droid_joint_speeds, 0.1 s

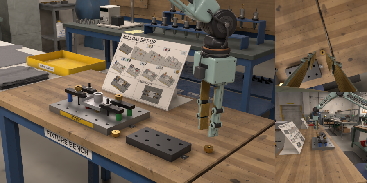R joints 30 55 71 0 55 -5, 866 -480 943, -1 1 -100, -43 -90 -1, 48. Torso joints 159. Camera -124 -1056 1436, 70 63 -32, 67 -74 1

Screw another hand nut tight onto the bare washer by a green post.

[0.02, 0.04, 0.07, 0.00, -0.16, -0.11, 0.73, 0.000]
